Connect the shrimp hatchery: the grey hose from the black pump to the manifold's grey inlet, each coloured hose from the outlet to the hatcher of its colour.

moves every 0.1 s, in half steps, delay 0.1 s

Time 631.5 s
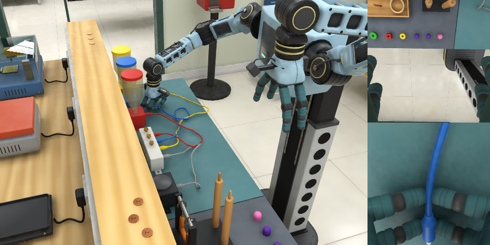C535 R468725602499600500441499420001t519492608i519509608m481512607r481488607e529646644 L556609423500600500468500595112t519566631i519434631m481434631r481566631e629569441

R507468517502442503500
R505466521504428505500
R501472522503416508500
R496482525504408512500
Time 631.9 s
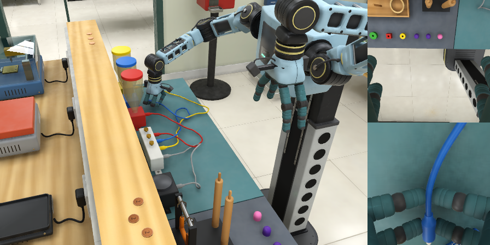C535 R469720605497600501467500406001t519492608i519509608m481512607r481488607e530643648 L556609424500600500468500595112t519566631i519434631m481434631r481566631e629569441

R492490523502410513500
R491496521501416512500
R490496517500432510500
R492498513500448507500
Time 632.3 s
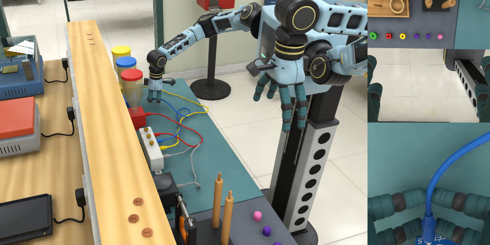C535 R467719608491600499514500401001t519492608i519509608m481512607r481488607e532640651 L556609424500600500468500595112t519566631i519434631m481434631r481566631e629569441

R496498508499468506500
R498500504500482503500
hold
hold
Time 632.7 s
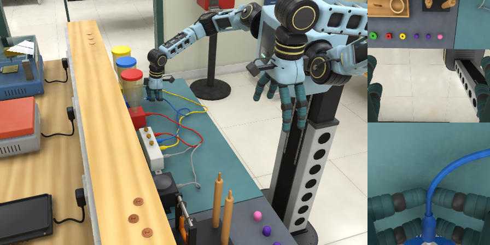C535 R466719609488599496532500405001t519492608i519509608m481512607r481488607e533639652 L556609424500600500468500595112t519566631i519434631m481434631r481566631e629569441

hold
hold
R492502499
R483504493e484506485
R474504492
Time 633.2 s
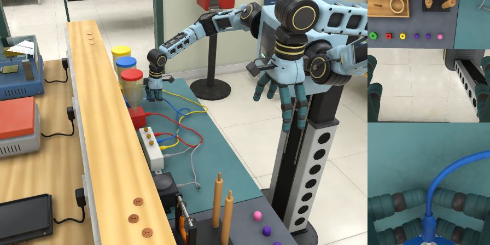C535 R465719609488599496532500405001t519492608i519509608m481512607r481488607e532639651 L556609424500600500468500595112t519566631i519434631m481434631r481566631e629569441

R472502488
R471500491500500503500
R474500492497500507500
R478500494496500515500
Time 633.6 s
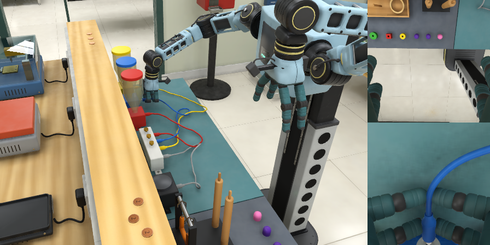C535 R461720607488599496532500405001t519492608i519509608m481512607r481488607e529641648 L556609423500600500468500595112t519566631i519434631m481434631r481566631e629569441

R481502494492500523500
R484502495492500526500
R485498496492500523500
R486494495495500516500
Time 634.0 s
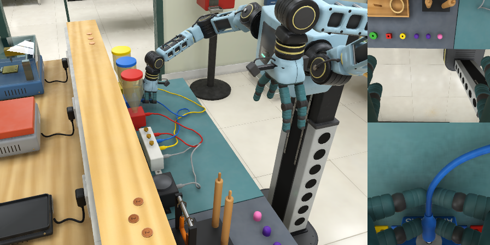C535 R458720607477597493532500405001t519492608i519509608m481512607r481488607e531641650 L556609424500600500468500595112t519566631i519434631m481434631r481566631e629569441

R485494496
R481492494500500497500
R480492492503500490500
R476490490503500488500
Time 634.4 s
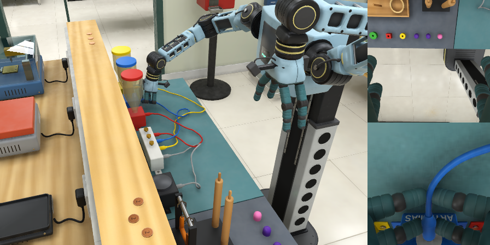C535 R457720607476597492532501405001t519492608i519509608m481512607r481488608e531641649 L556609424500600500468500595112t519566631i519434631m481434631r481566631e628569441

R473492490
R473494490
hold
hold
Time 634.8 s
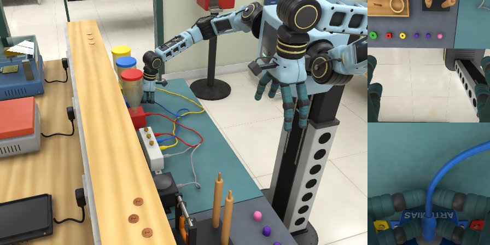C535 R456720606479598493532501405001t519492608i519509608m481512607r481488607e529642647 L557609424500600500468500595112t519566631i519434631m481434631r481566631e629569441

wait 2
R483496493
R484496495
R492496496
R502496499
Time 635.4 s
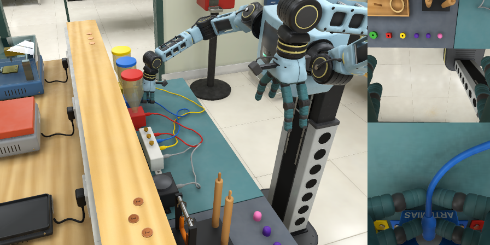C535 R456720606479598493532501405001t519492608i519509608m481512607r481488607e529642647 L557609424500600500468500595112t519566631i519434631m481434631r481566631e629569441

R506496501
R508496501
R508496501
hold
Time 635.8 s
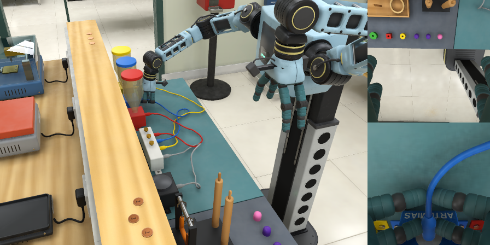C535 R456720606479598493532500405001t519492608i519509608m481512607r481488608e530641648 L555609423500600500468500595112t519566631i519434631m481434631r481566631e629569441

hold
Rm500479479
hold
hold
R503498500
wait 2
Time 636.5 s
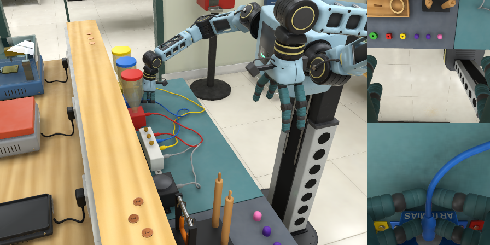C535 R456720606480598493532500405001t519492608i519509608m481512608r481488608e530641648 L556609424500600500468500595112t519566631i519434631m481434631r481566631e629569441

hold
R506498501t500514488i500479480m500480481r500520481
R507496503t500504495i500490491m500489491r500511491
R510496503t500489502i500508501m500506501r500494501
Rt500481504i500518504m500515504r500485504
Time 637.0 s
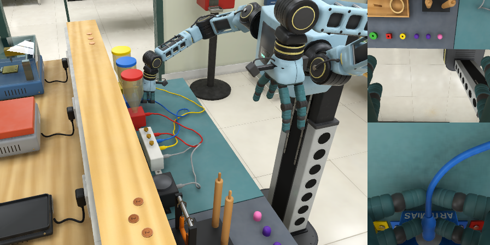C535 R456720606480598493532500405002t519490607i519509607m481513608r481486608e530641648 L556609424500600500468500595112t519566631i519434631m481434631r481566631e629569441

Rt500480506i500522506m500517504r500484504
Rt500489503i500516504
R501500502i500507501m500506501r500495501
Ri500501500m500501500
